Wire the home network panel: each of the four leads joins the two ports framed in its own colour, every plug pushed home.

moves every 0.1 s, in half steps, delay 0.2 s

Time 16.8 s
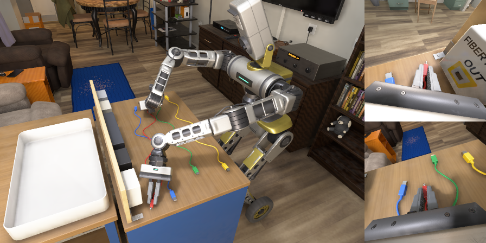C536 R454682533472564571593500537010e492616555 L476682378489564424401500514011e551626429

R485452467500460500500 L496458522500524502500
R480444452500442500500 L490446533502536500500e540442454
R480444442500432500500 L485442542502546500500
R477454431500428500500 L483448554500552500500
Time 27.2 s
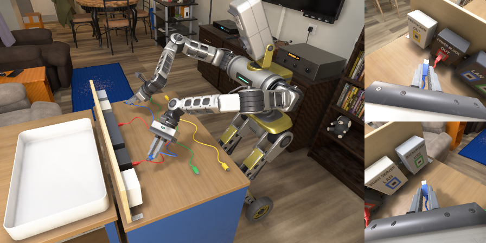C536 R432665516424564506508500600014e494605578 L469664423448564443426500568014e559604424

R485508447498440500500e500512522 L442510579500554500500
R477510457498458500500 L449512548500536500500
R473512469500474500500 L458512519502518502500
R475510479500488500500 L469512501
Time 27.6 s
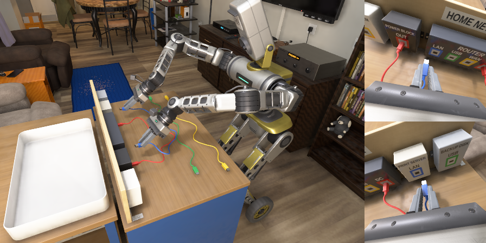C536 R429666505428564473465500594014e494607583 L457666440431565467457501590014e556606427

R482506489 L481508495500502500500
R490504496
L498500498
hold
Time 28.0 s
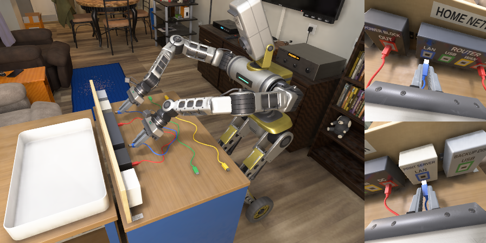C536 R425668502430564469460500592014e493609580 L452668439430564470460500592014e554609429

hold
R498498500503500494500 L496500497503500492500
R496498497504500490500 L492500497507500485500
R496496497504500490500e497504491 L490500496509500481500
R496498497504500490500 L492500497507500483500
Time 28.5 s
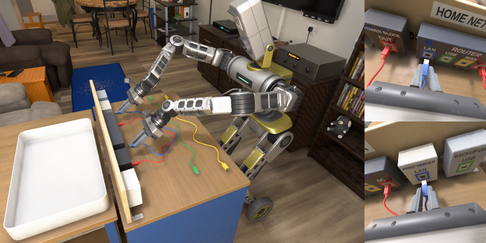C536 R424668502431566470460500592014e493608579 L452668439432567470460500592014e553610430

L496500497504500489500
hold
L500500500
hold
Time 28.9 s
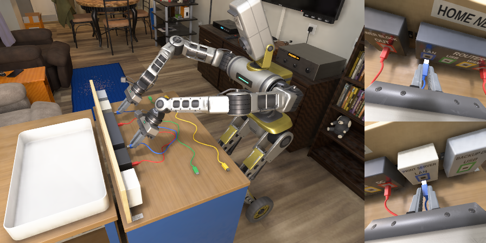C536 R424668501435570472460500592014e493609578 L450668438440575474460500592014e551611432

hold
R494498497 L494500497
R489498494 L489500496
R487500494 L487500496
R487502494 L487500496
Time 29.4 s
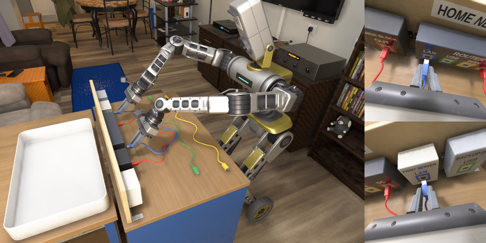C536 R423667501435570472460500592014e493609577 L450668438440575474460500592014e550612433

R485500493 L485500493
R483500493 L481500493
R479500490500500500500 L477500490500500502500
R477500490 L476500488
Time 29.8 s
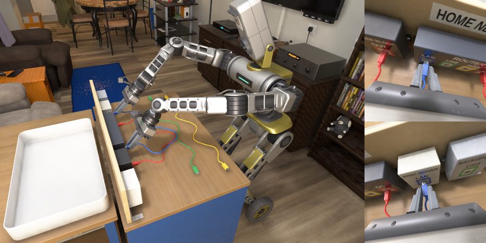C536 R421667500435571472460500592014e492610574 L447668437440576474460500592014e549615436

R473500489 L472500487
R475500490 L474500487
R475500490
R477500490
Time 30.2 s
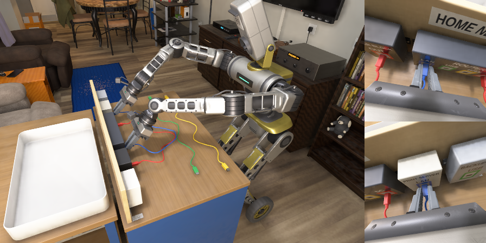C536 R419667499436572472460500592014e492611572 L445668436442577474460500592013e547617439

R487500494 L487500494
R496500497 L494500497
R498500500 L496500497
hold
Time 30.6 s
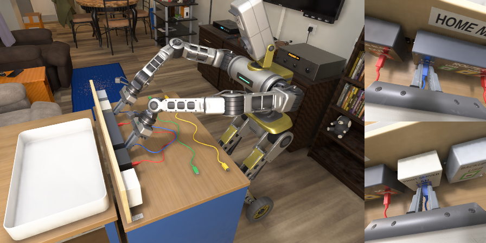C536 R419667499436572472460500592014e492611573 L445668436441577474460500592013e548616437

hold
R500502500500500500500 L500502500500500500500
hold
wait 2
R500500500 L500500500
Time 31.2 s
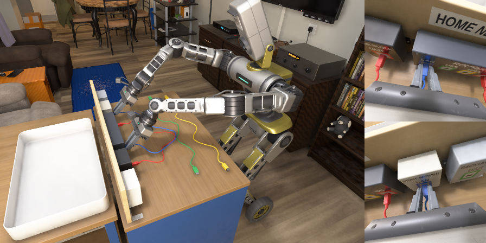C536 R419667499435571472460500592014e492611573 L445668436440576474460500592013e548615437

hold
hold
hold
R500500500500500500522 L500500500500500500522
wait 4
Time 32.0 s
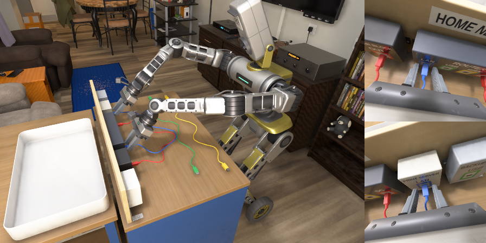C536 R419667499435571472460500592036e492611573 L445668437441576474460500592035e548615437

R502494500 L502494500
R506486503500502502500 L504486501500498502500
R516476511500512502500 L520476503499488504500
R532468524500526502500 L542468505497474504500
R545470544502544502500 L565468501496456501500
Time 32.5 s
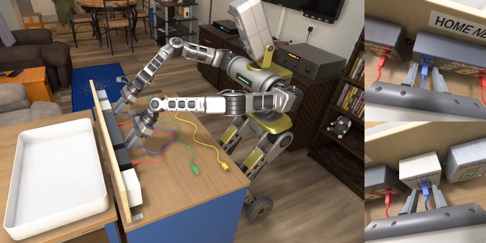C536 R420665500434570474463500593036e493609575 L447665437440575471457500590035e549613436

R552482566502560502500 L587480489494440501500
R553496584501570504500e508474501 L602496475491430503500
R554506597501574504500e506482501 L610508464491428503500
R556514601501574504500e502492498 L614514465494426501500
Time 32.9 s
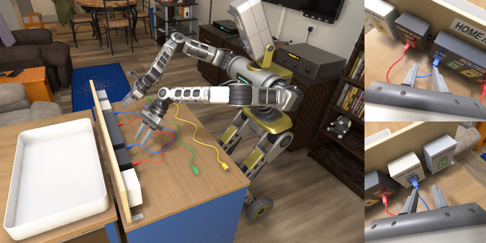C536 R431661513428569503503499600036e495603577 L464661435455572447425502566035e552602435

R558522597504574503500e501500496 L613520469494426501500
R561526592504574503500e497506491 L612524477494426501500
R563528584502574502500e493514491 L609528482494426501500
R563530580502572502500e493518493 L606528488494428501500
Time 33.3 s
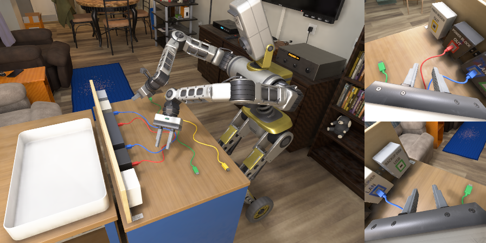C536 R443664533437566541554499584036e495602577 L488665428488568428402502518035e553601435

R564532574502570502500 L601530493494430501500
R555526560502558500500 L582526494494442499500
R538518541502540500500 L557518498496460499500
R521510522502524500500 L533510500498476500500
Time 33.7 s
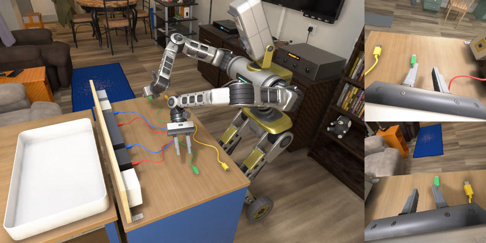C536 R456670549462565566587500549036e494606577 L508670426522565427404500471035e553604433

R509504510 L514504500
hold
hold
hold
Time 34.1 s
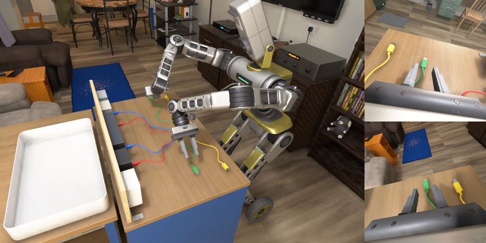C536 R459671552469564570592500540036e493607577 L513671426530564429408500461035e553605432

hold
hold
L500502502
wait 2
R500502500 L500502498
R497510508 L506508491500502500500
R493518519 L509518483500504500500
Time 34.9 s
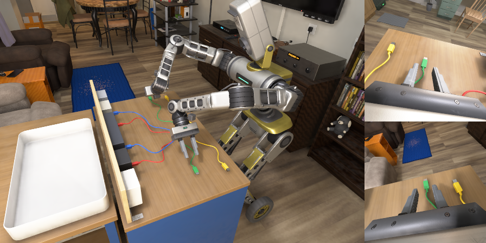C536 R459671552469564570592500540036e493607577 L513671426530564429408500461035e553606432

R489530529 L513528474500506500500
R486536534 L516536468500508500500
R487534530500498500500 L513534472500506500500
R490528521 L510526479500504500500
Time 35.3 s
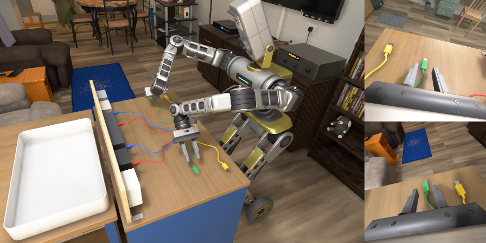C536 R457676556470564570592500540036e493610580 L515676422528564428407500464035e555607428

R496520513 L506518487
R497512508 L503512492e500500500
L501506496
R500502502
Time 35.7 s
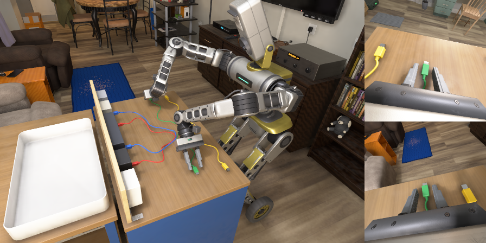C536 R455681560469564570591500541036e493612582 L517681418526564428406500466035e556609426

hold
R500500500500500500464 L500500500502500500464
hold
L500500500500500500500
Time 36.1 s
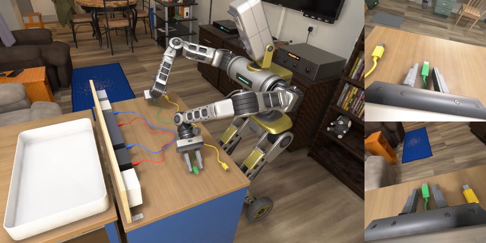C536 R455682561469564570591500541036e493612583 L517682418526564428406500466035e556608426

hold
hold
hold
R498492500500498500500 L496492501500502500500
R494482497500492500500 L489482504500508500500
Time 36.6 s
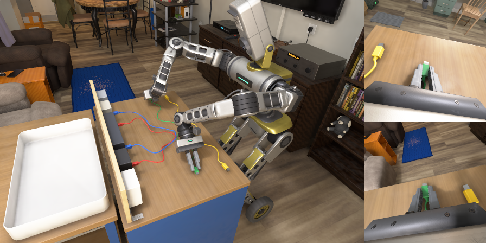C536 R455682561469564570591500541016e493612582 L517682418526564428406500466016e556608426

R484468489500476500500 L471462513500522500500
R473456481500460500500 L451446524500538500500
R462448473500444500500 L431436535500554500500
R453446468500432500500e520480550 L418436541500566500500
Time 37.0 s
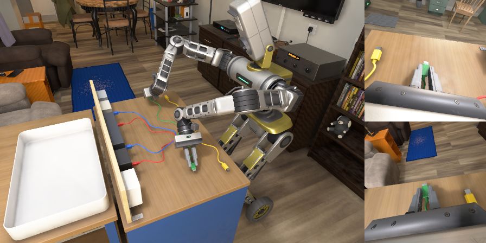C536 R452675558458564564583500555016e495609586 L511674420514565425402500482016e556604428

R448454461500428500500e520502560 L406448549500570500500
R445464456500428500500e520514560 L397464555500570502500
R439480451500428500500 L390486560500570502500
R435490444500426500500 L385500566500570500500
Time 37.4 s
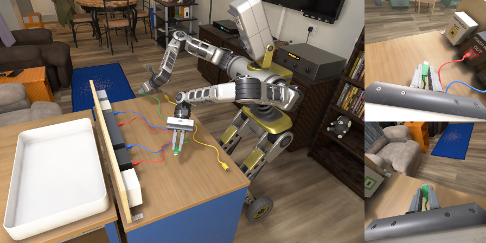C536 R441666550432564535545500589016e499608597 L491663430476564427405500531015e557597432

R433500442500426500500 L383510567500570500500e481518519
R433506442500428500500e506526523 L385512569502570500500e481522515
R436508444500432500500 L392510565502566502500e480530513
R442510449498440500500 L401512556502558502500e480536513
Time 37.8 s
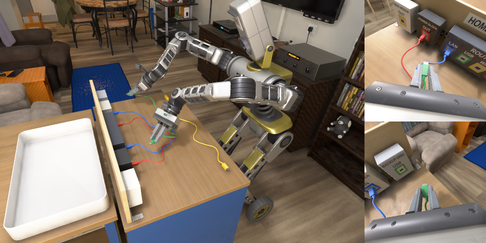C536 R427665538424565495493499600016e501611603 L467664445444565448433501574015e553600436

R448510459498458500500 L419514533500540502500
R454512470500476500500 L439514510500522500500
R467510480500490500500 L460512497502510500500
R479508490 L477510494
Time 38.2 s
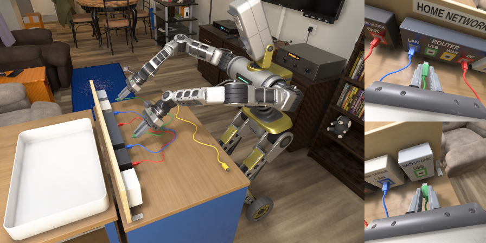C536 R415667529429564471461500592016e499613600 L449666453430564468459501591015e548608440

R490504496
hold
L500500498
hold
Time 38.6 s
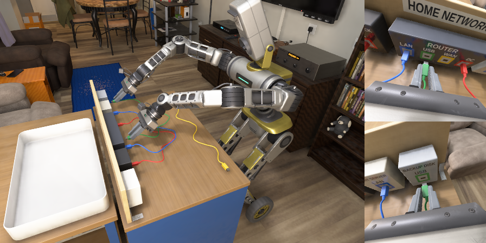C536 R412668528430564470460500592016e497614597 L446668452430564470460500592015e547610441

hold
hold
hold
R502500500
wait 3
R492500497 L492500497
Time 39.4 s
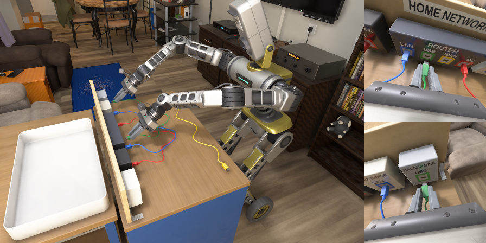C536 R413668528430564470460500592016e497614597 L446668452430564469460500592015e547610441

R487500494 L487500496
R485500491 L483502495
R485498493 L485500495
R487498494 L487500496
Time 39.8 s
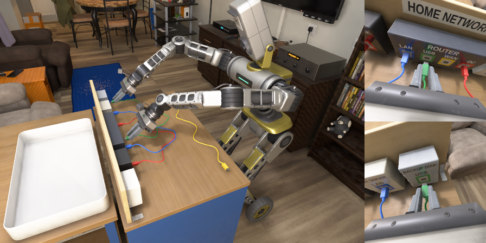C536 R411668527430565470460500592016e497614595 L444668451430564469460500592015e546612442

R487500494 L487500494
R487500496 L487500494
R485500495 L485500493
R481500493 L481500491
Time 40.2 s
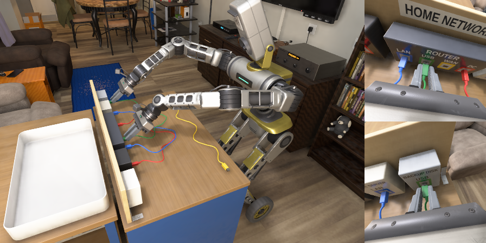C536 R408667526430565470460500592016e496614592 L441668450430565470460500592015e545614444

R477502490 L477500490
R475502490 L474500487
R473502489 L472500487
L475500490
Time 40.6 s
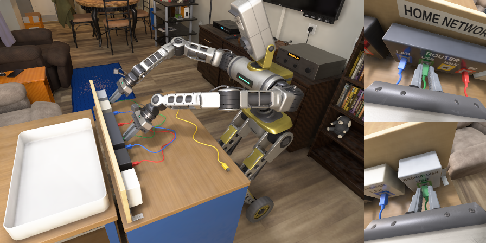C536 R407667525431566470461500592016e495615590 L440668449431566469459500591015e544616446

hold
R489502496 L489500496
R498500498 L496500499
R498500500 L498500500
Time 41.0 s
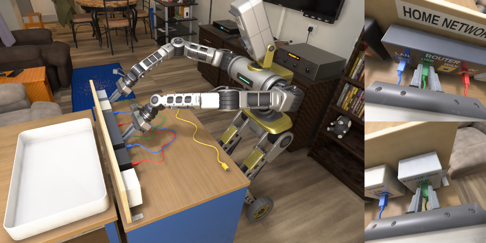C536 R407667525431566470460500592016e495615590 L439668449431566470460500591015e544616446

R498500498
hold
hold
L500500500500500500500
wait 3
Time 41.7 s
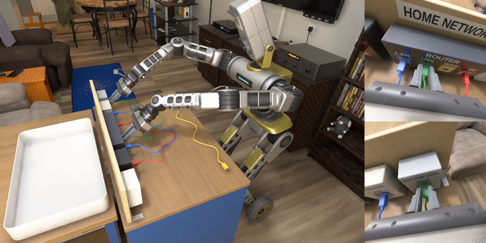C536 R407668525430565470461500592016e495615591 L439668449430565469460500591015e545615445

R498500500500498502520 L500502500500500500520
hold
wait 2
R502498500 L502496500
R506492503 L506488503
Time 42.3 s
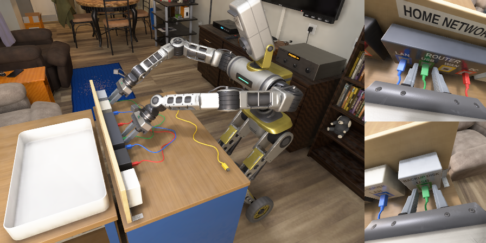C536 R406668525430564469460500592036e495615591 L439668449430565469460500591035e545615445

R511484506500504500500 L517478505500496500500
R520474512500510500500 L537468506500486500500
R536470516500518498500 L560466502500474500500
R552472525500532498500 L587476489500462500500
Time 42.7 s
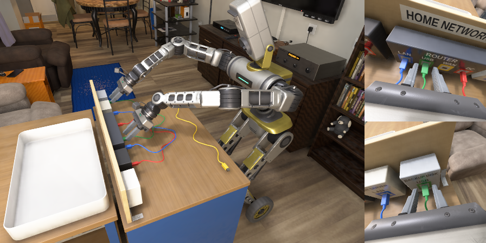C536 R409664526429564472463500593036e496613594 L444664450432565466456500590035e546610443

R566482530500542500500 L606488472500456500500
R575494533500546502500e510484514 L617498457500452500500
R582502532500548500500 L620506450500450498500
R586506533500550500500 L623508446498448498500e529468474
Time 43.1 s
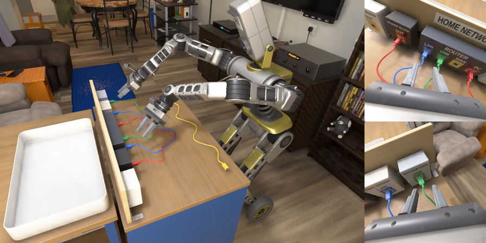C536 R422660532424564492489500599036e499610598 L465660445444564447431499572035e552600437

R588508531500550500500 L623508448498448498500e528472476
R588510533500550498500 L624508450500450498500e529478474
R588512531500548498500 L624512454500450498500
R586514531500548498500 L621514458500448500500
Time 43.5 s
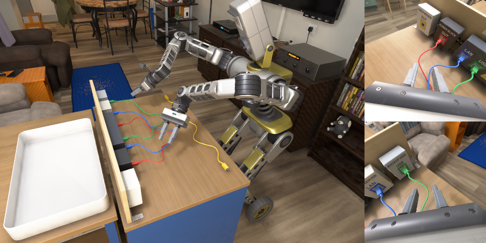C536 R441661539426564519526501597036e499608597 L491662435467564431410500543035e559594431

R584518531500550498500e488500465 L618518465500448498500
R582522530502550498500e487498467 L615520467500450498500
R584524531502550498500e488500465 L615522469500450498500
R584524531500550498500e492492464 L616522473500448498500
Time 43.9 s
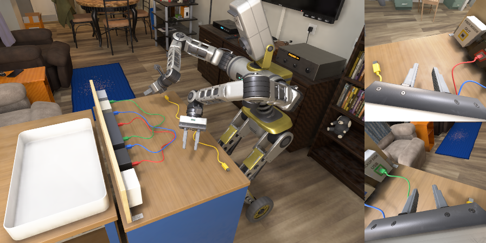C536 R459665546437564544558501582036e497608591 L516665427494564424400499508035e564593425

R582524528500550498500e495484461 L614522475500450498500
R579522526500548498500e498478463 L610522476500452498500
R571518522500542498500e500478467 L597518480500456498500
R552514517500530498500e500486476 L569514486500468498500
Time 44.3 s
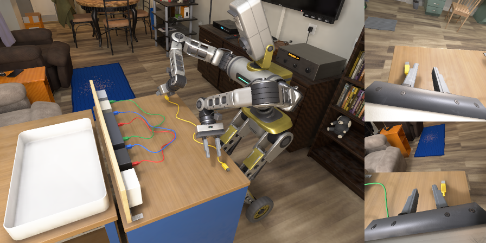C536 R476669552456564563583501556036e495605584 L540669421521564426404500472035e570595418

R533508510500518498500e500490486 L542508491500480500500
R515506505 L519504497
hold
hold
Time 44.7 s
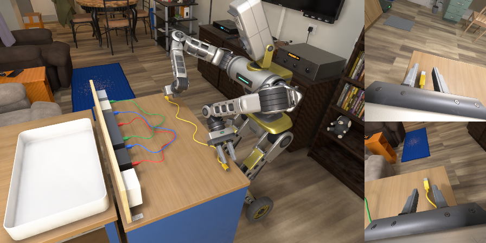C536 R484671555467564569590500543036e495603581 L551671419533564431410500457035e574596414

R498500500500502500500
hold
R500500500
R499504504 L498504502
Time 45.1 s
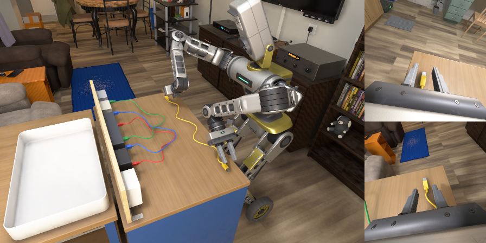C536 R483671555467564569591500543036e495603581 L551671419533564431410500457035e574596414

R496512511 L494512509
R490522521 L489522516
R485532530 L484532524
R484536532 L484536524
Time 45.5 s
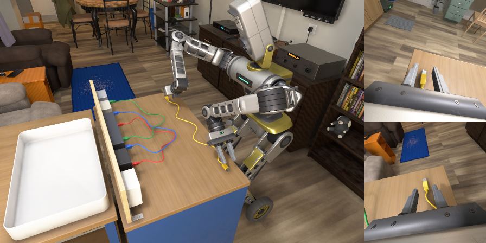C536 R483674557467564569590500543036e495604582 L549674421533564431410500457035e571598415

R487532526 L492532513
R491524519 L500526500
R494518511 L503518492
R497512506 L503510494
